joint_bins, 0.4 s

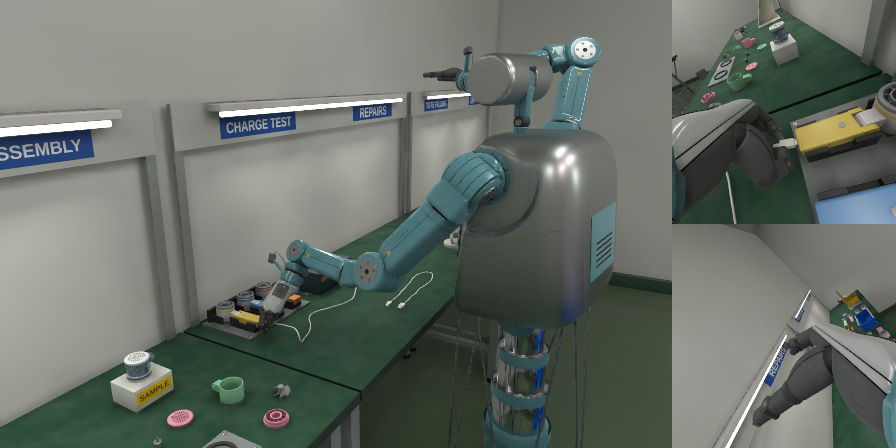R joints 8 146 32 132 -124 77 20, 464 -280 682, 99 15 4, 15 -99 0, 96, tips 15 -12 123, 21 106 124, 4 106 125. L joints 39 13 -15 60 -17 -93 124, 554 393 23, 33 4 -94, 39 -92 10, 0, tips 14 -37 104, 19 -56 107, 7 -45 63. Torso joints 360. Base. Camera -440 1187 656, 65 -71 -26, -74 -67 -2

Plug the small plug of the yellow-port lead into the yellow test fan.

128 128 128 128 128 128 128 255 128 128 128 128 128 128 128 128 128 131 126 130 122 128 131 140 0 129 128 128 128 128 128 128 128 128 128 128 128 128
